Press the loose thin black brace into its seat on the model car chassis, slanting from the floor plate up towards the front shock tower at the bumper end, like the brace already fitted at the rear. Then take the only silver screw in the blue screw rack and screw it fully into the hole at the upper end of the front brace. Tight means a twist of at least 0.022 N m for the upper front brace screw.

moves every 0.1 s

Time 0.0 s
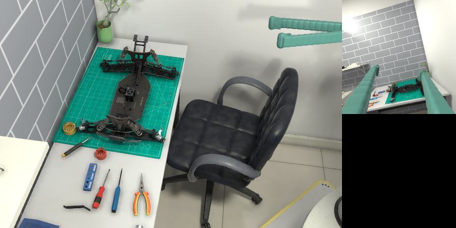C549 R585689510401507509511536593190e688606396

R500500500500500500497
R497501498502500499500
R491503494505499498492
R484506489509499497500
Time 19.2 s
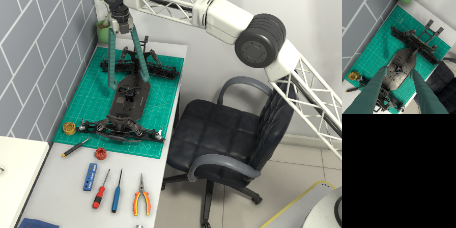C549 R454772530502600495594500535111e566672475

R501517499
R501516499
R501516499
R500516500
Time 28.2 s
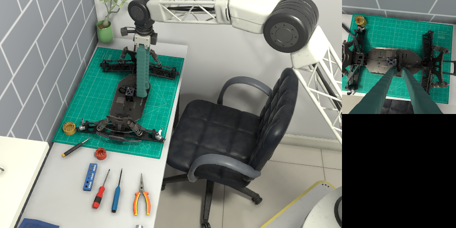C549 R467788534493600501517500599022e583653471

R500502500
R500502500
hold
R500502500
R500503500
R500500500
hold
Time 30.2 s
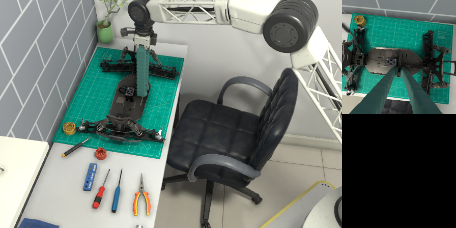C549 R467789534493600501517500599010e583654471

hold
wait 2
R501496500
R501491500
R500484500
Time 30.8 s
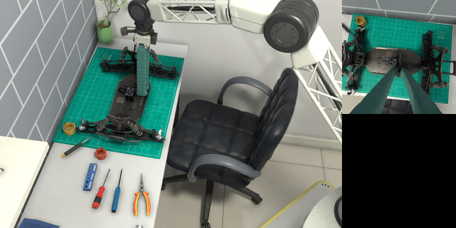C549 R467787534493600501517500599009e583653471

R500479499500497500500
R502474497501484500500
R504472495501469500500
R505481493501462499500
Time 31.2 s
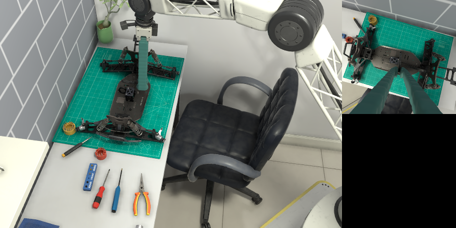C549 R468778534493600501501499600009e586650469

R506494493501460499500
R506500492501459499500
R506499492501459500500
R506500492501459500500
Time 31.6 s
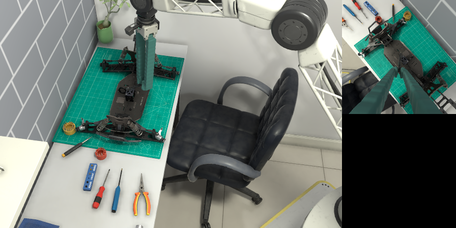C549 R470775530494600499444497583009e588649468

R506500493501459500500
R506500493500460500500
R507500493500460500500
R507500492500459501500
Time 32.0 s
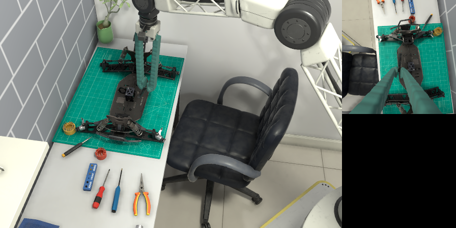C549 R473775527494600497407496537009e589647467

R506499492501459501500
R506499492501459501500
R506500492501459501500
R506500492500459501500
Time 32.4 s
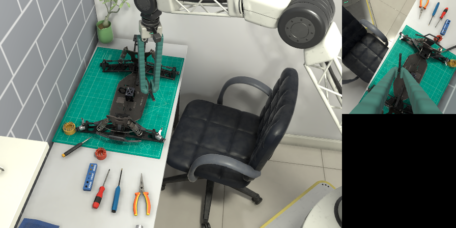C549 R476775523495600495405494469009e591645466

R506500492500459502500
R506500493500459502500
R507499493500459502500
R507500492500459502500
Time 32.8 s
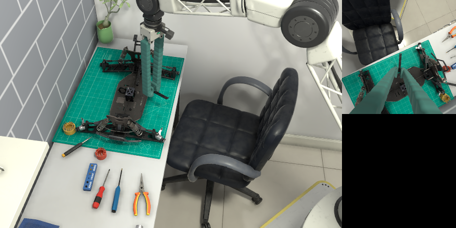C549 R478775521496600493434492425009e592644465

R506500492500460503500
R506500492501460503500
R506500493501459503500
R505500493500459503500
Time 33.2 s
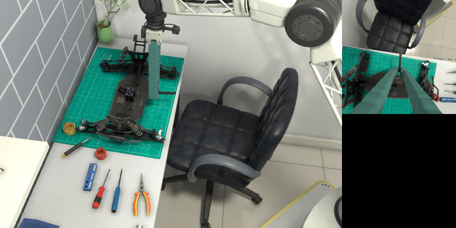C549 R481775517496600492496491400009e594642464

R504504494500459503500
R504506496500459503500
R503508497500459504500
R502508497500460504500
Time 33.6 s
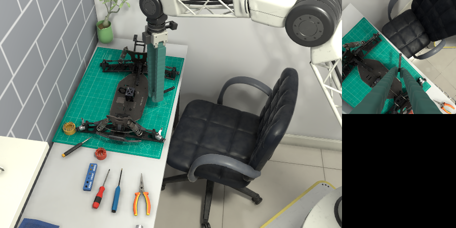C549 R483777515497599490548492412009e594642464

R502509497500460504500
R503509497500459504500
R503510497500459505500
R503512496500465504500
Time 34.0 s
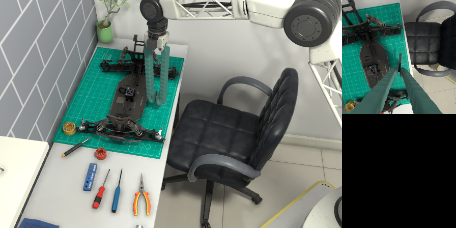C549 R484781514498599488589496455009e594643465

R504517494500477503500
R505519494500488502500
R505516495500495501500
R503510496
